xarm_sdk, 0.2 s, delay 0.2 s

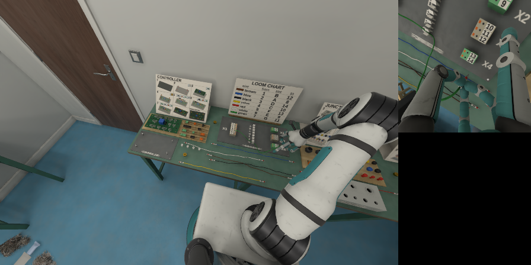R 568 -206 953, 1 24 -97, -45 -87 -22, 2, tips 0 -9 132, 100 -32 140, 6 5 130, -6 8 134, -90 -29 145. Base. Camera 11 203 1761, 53 14 -83, 25 -97 0
arm.set_servo_cartesian([568.5, -206.3, 953.4, -167.4, 5.5, -26.2])
arm.set_gripper_position(9)
arm.move_thumb(0.0, -9.4, 132.5)
arm.move_index(100.3, -32.4, 139.8)
arm.move_middle(5.6, 4.5, 130.2)
arm.move_ring(-6.3, 7.7, 133.6)
arm.move_little(-89.8, -28.7, 145.2)
base.move(0.0, 0.0, 0.0)

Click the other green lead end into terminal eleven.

arm.set_servo_cartesian([603.6, -202.5, 960.4, -168.5, 10.5, -58.0])
arm.set_gripper_position(0)
arm.move_thumb(0.0, -4.7, 128.3)
arm.move_index(101.0, -32.4, 139.3)
arm.move_middle(3.2, 3.9, 128.8)
arm.move_ring(-1.2, 1.3, 127.9)
arm.move_little(-89.7, -28.6, 145.2)
base.move(-0.1, -0.2, 0.0)
